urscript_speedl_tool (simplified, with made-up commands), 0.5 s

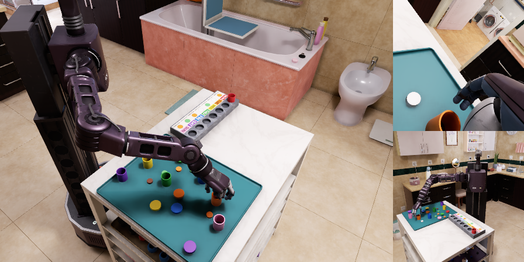R 80 766 551, 0 100 0, 95 0 -30, 49, tips 13 8 105, 20 70 105, 5 69 106, -9 34 55, -18 33 50. Base. Camera 823, 1 67 74, 100 -1 0

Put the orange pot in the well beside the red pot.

speedl(in_tool([0.001, -0.001, 0.023, 0.01, 0.01, 0.01]), a=5)
rq_move(145)
set_thumb([0.000, 0.007, 0.000])
set_index([0.000, -0.017, 0.000])
set_middle([0.002, -0.020, 0.000])
set_ring([0.000, 0.000, 0.000])
set_little([0.000, 0.000, 0.000])
set_base([0.000, 0.000, 0.000])
